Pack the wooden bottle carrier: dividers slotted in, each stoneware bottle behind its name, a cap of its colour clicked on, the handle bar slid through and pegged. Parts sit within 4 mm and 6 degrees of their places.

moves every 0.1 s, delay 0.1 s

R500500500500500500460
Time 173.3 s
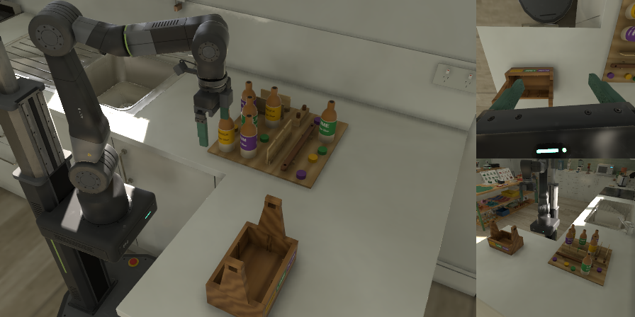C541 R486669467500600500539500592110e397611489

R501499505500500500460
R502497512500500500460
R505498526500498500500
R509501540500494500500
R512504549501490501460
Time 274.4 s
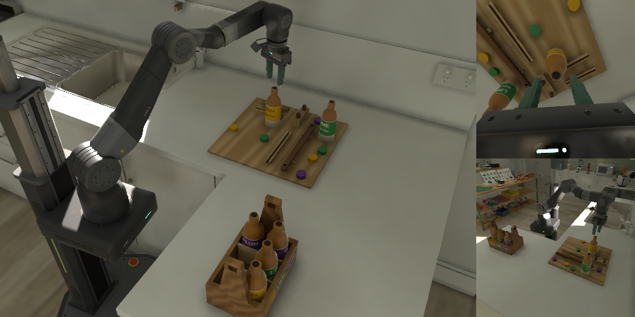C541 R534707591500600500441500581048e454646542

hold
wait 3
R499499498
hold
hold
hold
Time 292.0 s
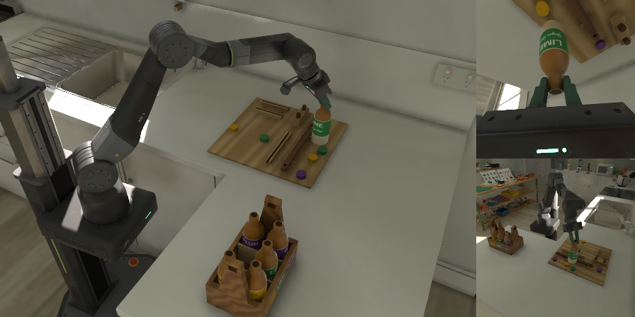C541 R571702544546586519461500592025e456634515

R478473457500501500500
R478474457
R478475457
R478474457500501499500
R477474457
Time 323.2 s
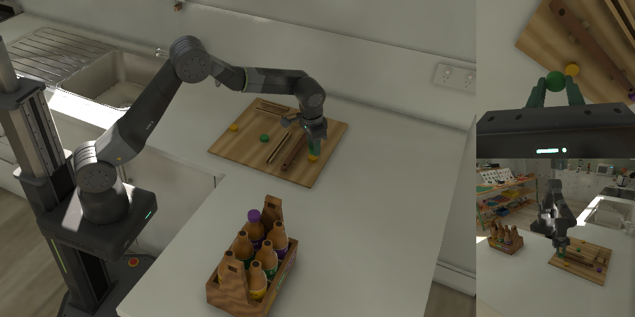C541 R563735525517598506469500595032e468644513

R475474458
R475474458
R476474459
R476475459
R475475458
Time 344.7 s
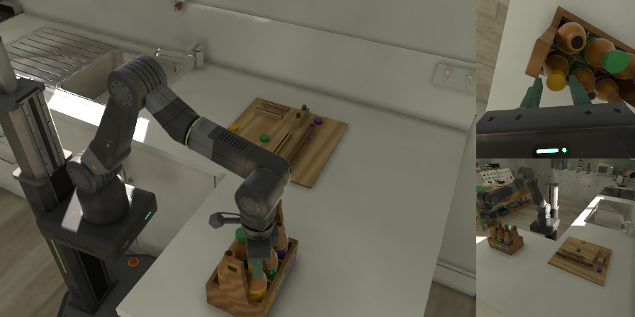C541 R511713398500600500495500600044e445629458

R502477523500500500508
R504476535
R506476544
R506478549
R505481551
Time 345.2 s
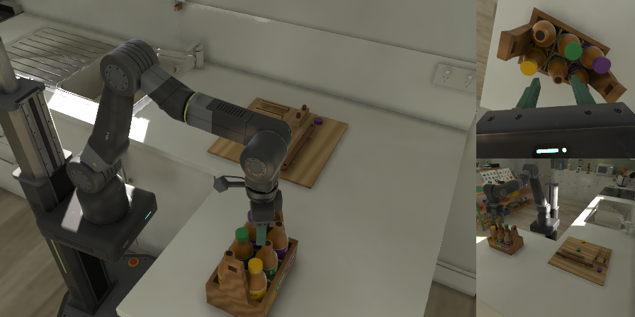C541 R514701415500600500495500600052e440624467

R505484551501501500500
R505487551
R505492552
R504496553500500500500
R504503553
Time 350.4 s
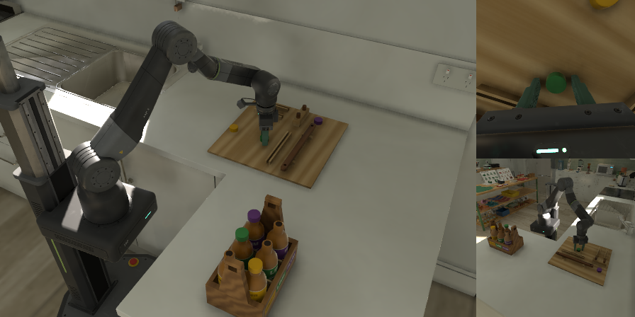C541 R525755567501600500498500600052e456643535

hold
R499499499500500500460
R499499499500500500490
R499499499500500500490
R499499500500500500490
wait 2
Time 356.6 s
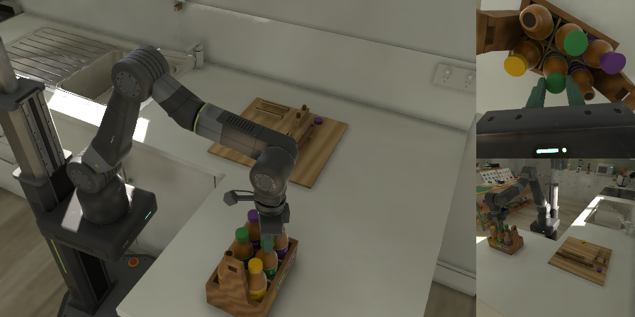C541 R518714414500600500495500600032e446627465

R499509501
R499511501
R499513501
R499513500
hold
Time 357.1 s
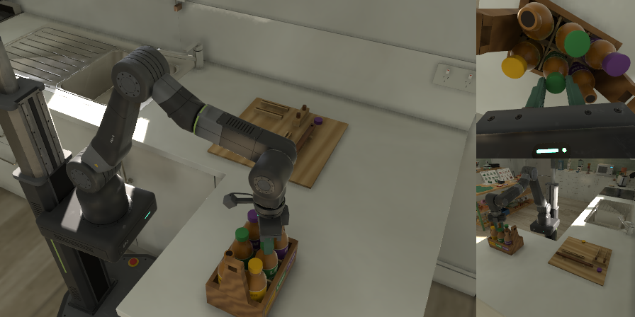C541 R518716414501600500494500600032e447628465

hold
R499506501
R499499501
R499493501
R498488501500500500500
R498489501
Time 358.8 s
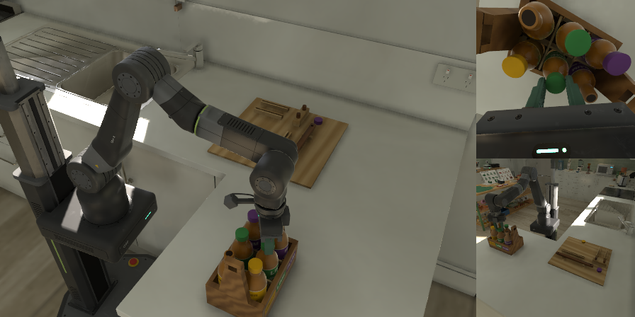C541 R519716414501600500495500600032e447628465

R499499500500500500512
hold
hold
R499499501
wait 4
R499492500
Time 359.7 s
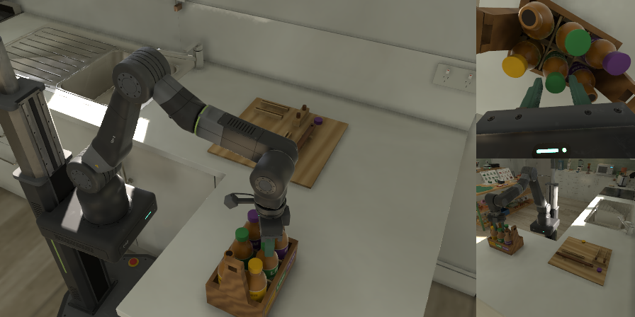C541 R519716414501600500495500600044e447628465

R498484502
R492479508
R485478517500500500508
R478478529
R474481538
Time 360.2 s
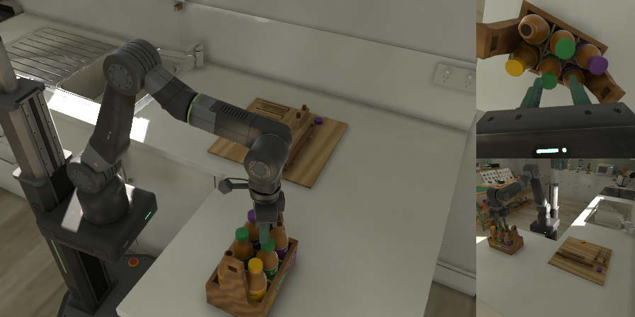C541 R516708417501600500494500600044e442624468

R475488545
R479495548500500501500
R484502550
R489507551
R493510551501500501500
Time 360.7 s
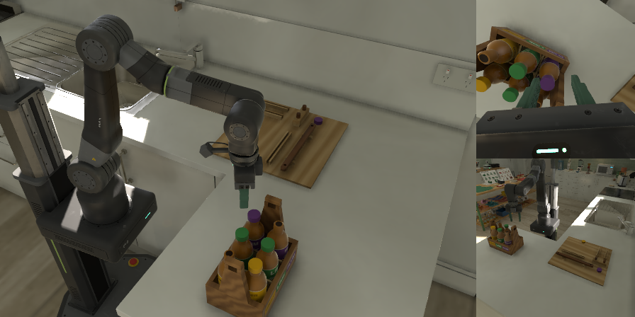C541 R504704444500600499495501600052e425616481

R496513551
R498514551
R498515551
R498515550
R499515550
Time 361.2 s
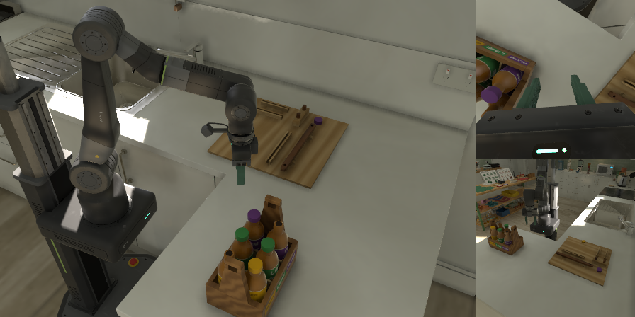C541 R502711473499600500495500600052e420614488

R499515550
R498515550
R497514550
R497514551
R497514551
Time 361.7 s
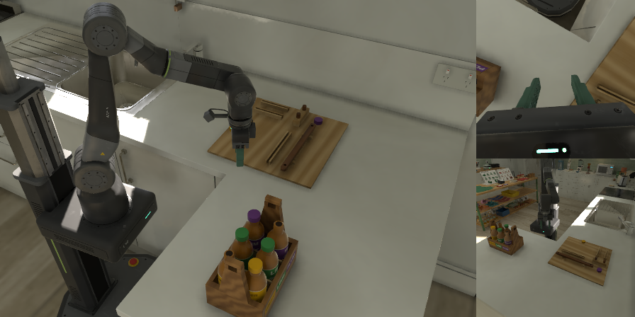C541 R502719498499600500495500600052e422615496

R497513550
R497513550501501499500
R497513550
R497513551
R496513551
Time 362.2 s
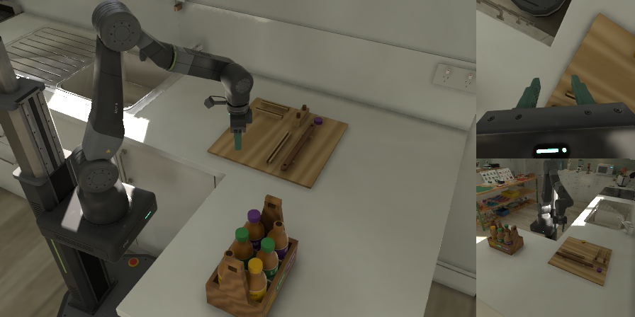C541 R500727529500600500496500600052e426617506

R496513550
R496513550
R496513550
R496513550
R496513549
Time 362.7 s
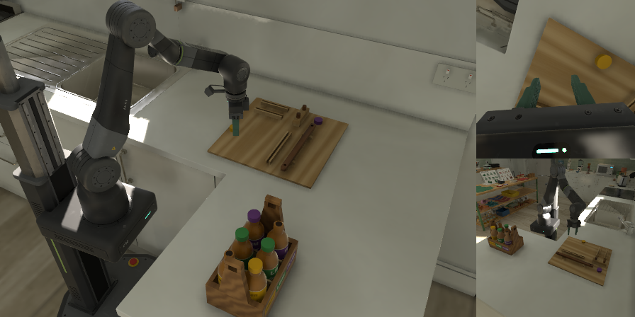C541 R498735557500600500496500600052e431622520

R496513548
R496513543
R496512535
R497509523
R498507513
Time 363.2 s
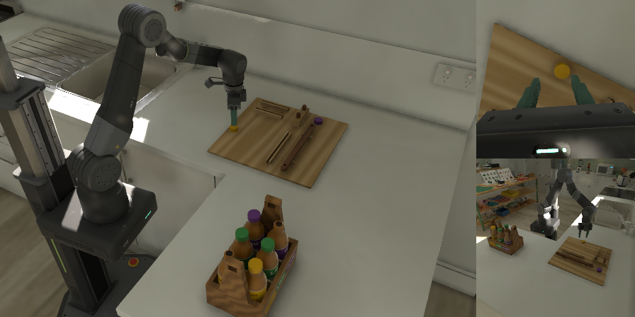C541 R497742580500600500495500600052e435630535

R499503505
hold
R500499499500500499500
hold
R499500499500500500500
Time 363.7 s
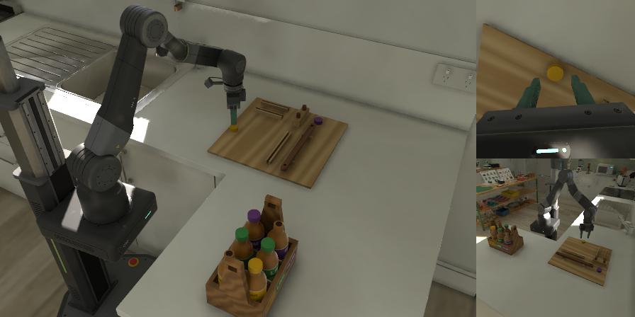C541 R496744583501600500496500600052e436631537

hold
hold
R500499498
hold
R500500498
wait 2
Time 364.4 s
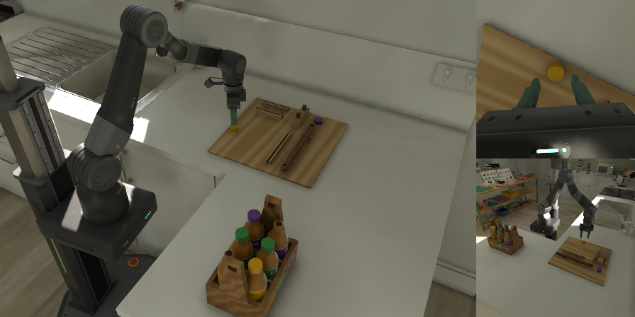C541 R497744582500600500496500600052e436631537

R499499499
R499502499
R500510500
R500517500
R500520499
R500518499
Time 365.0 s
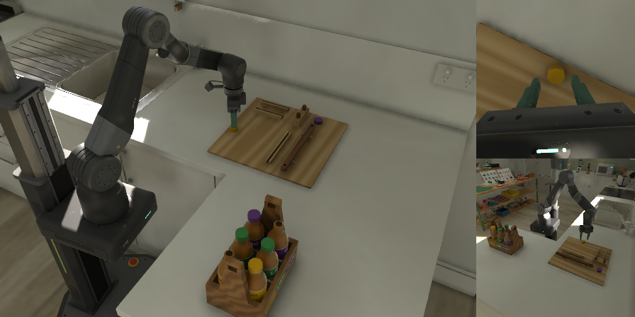C541 R497748582500600500496500600052e437633539

R500514499
R499509499
hold
hold
R500499500500500500460
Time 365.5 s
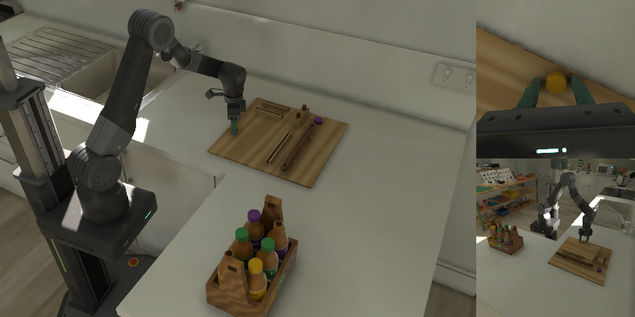C541 R497755582500600500496500600052e439636541

R500499500500500500460
R500499499500500500460
R499499499500500500460
R499500499500500500490
R499500499501500500490
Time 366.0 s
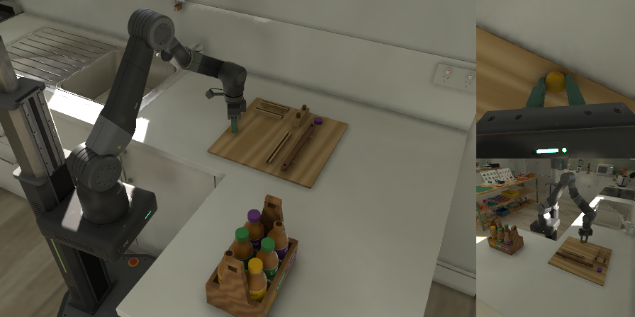C541 R497755582500600500496500600032e440636541

R500499499501500500490
hold
hold
hold
hold
R499494495
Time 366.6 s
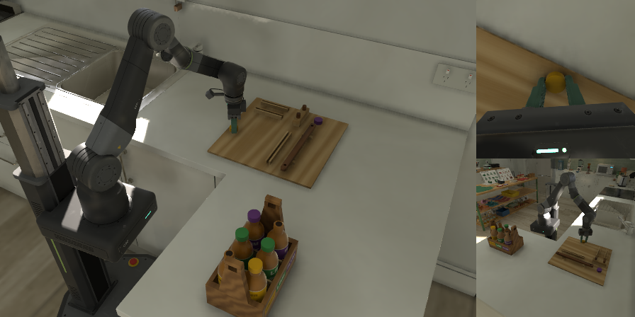C541 R497755582500600500496500600032e440636541

R499488488
R499484474
R499482461
R498481453
R498482450499500500500
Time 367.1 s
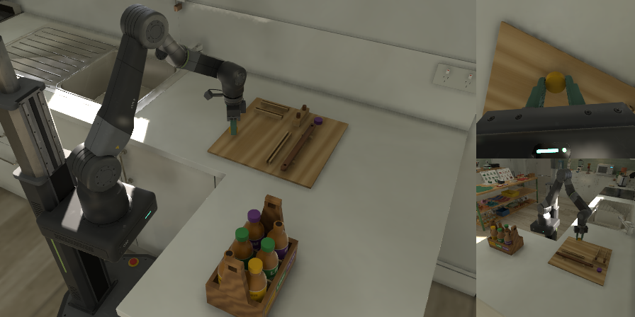C541 R496748569500600501496499600032e437630533

R499483449
R499483449
R498483449
R498484450
R499484450
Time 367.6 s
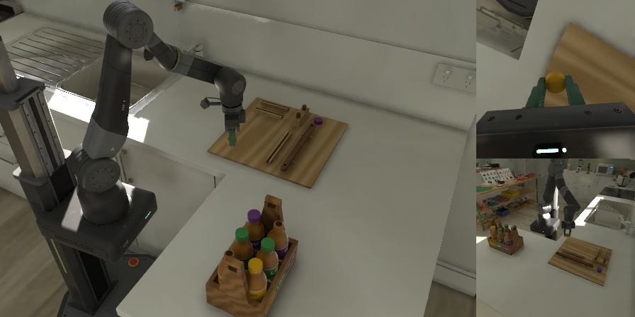C541 R496739541500600501496499600032e431621516

R500483449499502500500
R500482449499504500500
R501481450500506500500
R501482450500509500500
R502483450499512500500
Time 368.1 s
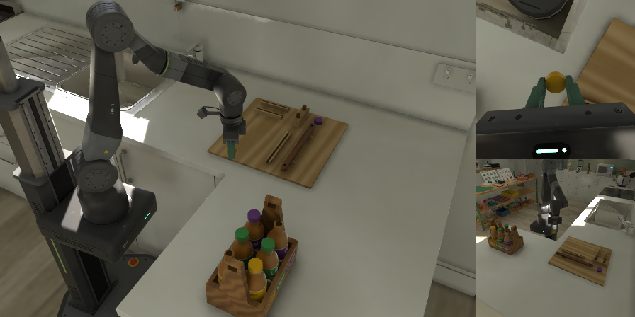C541 R496729514500600501503499600032e423616502

R501483450499514500500
R501484449499515500500
R500484449499515500500
R501484449499515500500
R500485449499516500500
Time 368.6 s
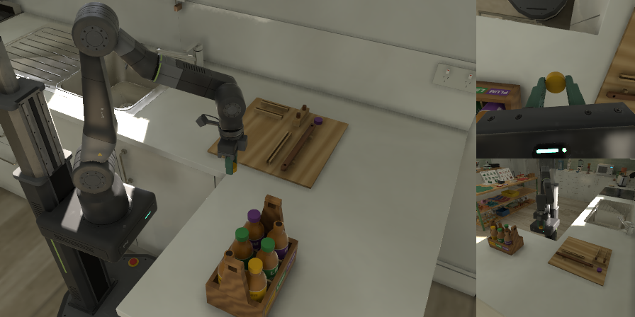C541 R496721489500600501526499596032e417614493

R500485449499516501500
R500484449500515500500
R501485449500515500500
R500485449499515500500
R500485449499515500500
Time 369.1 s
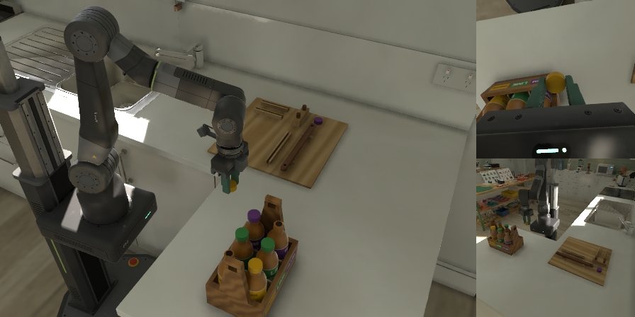C541 R496712458500600501555499583032e417613486

R500485449499515500500
R500486449499515501500
R500486449499515501500
R500487449499514500500
R499487451500511500500
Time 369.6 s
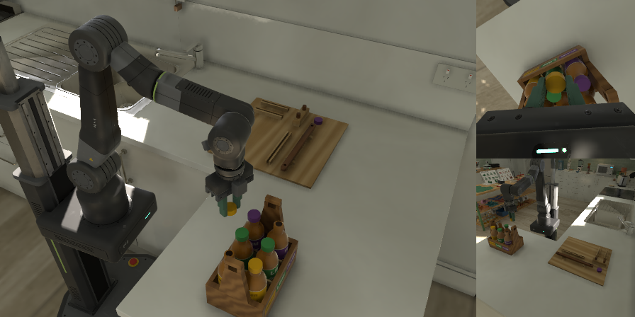C541 R496704430500600500577500564032e422615479

R499488453500509500500
R499491460499506500500
R499494469
R499496479499501500500
R499499488
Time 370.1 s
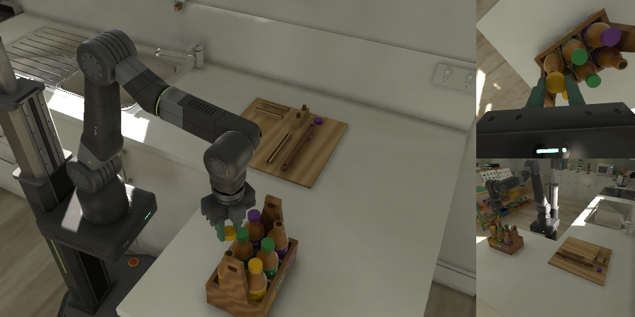C541 R496700408500600500584500555032e429619469

R499500495
hold
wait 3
R499499502
R499499503
R499499503
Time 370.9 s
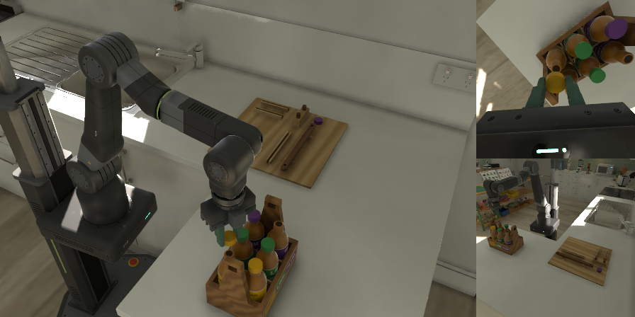C541 R496700406499600500584501555032e430619467

hold
hold
R499504501
R499510501
R499515500501500499500
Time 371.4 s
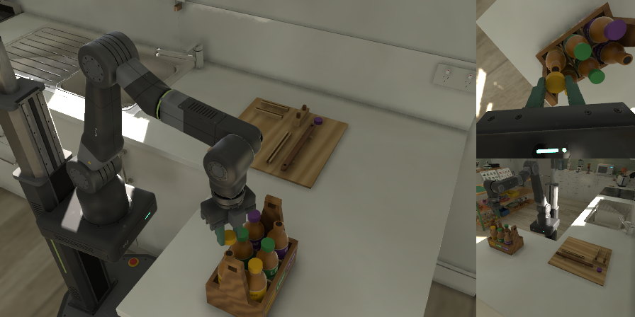C541 R496700406499600500584501555032e430619467

R499517500
R499518501
R499518501
R499516501
R499513501
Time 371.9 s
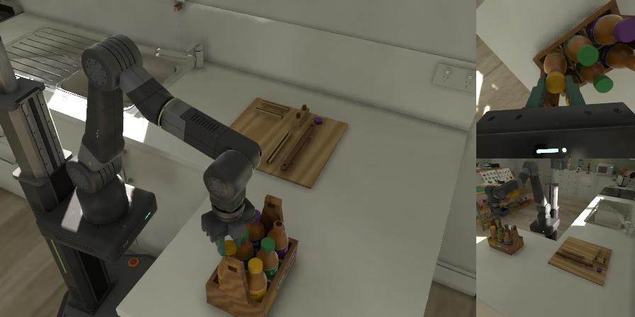C541 R496710406500600501584500555032e432620466

R499510501
R499508500
R499508500
R499509501
R499512501
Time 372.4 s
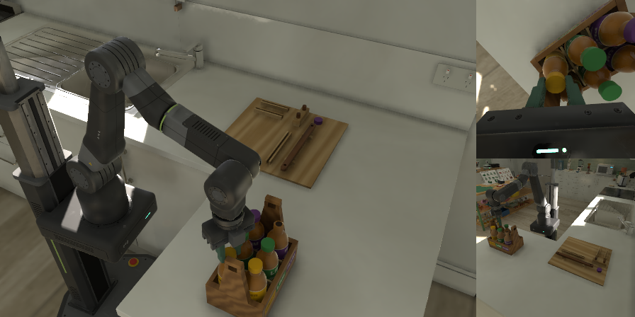C541 R496715406500600500584499555032e433621465

R499514501
hold
hold
hold
R499506501
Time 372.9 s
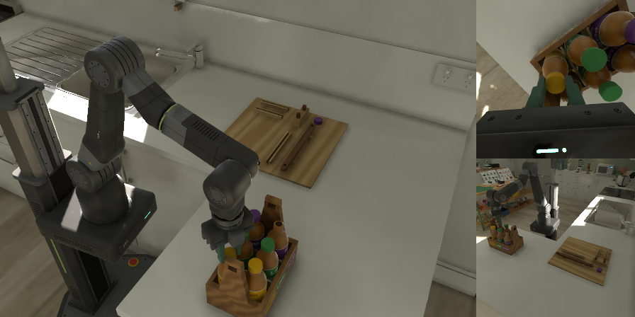C541 R496716406501600500584499554032e433621465

R499499501
R499493501
R499488501
R499489501
hold
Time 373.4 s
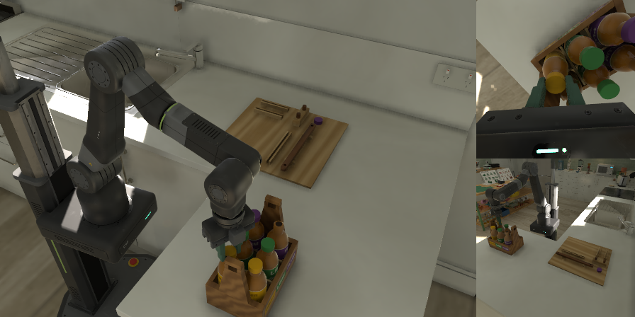C541 R496714406500600501584499555032e433621465

hold
hold
R499502500
R499506500
R500505500
R500502501
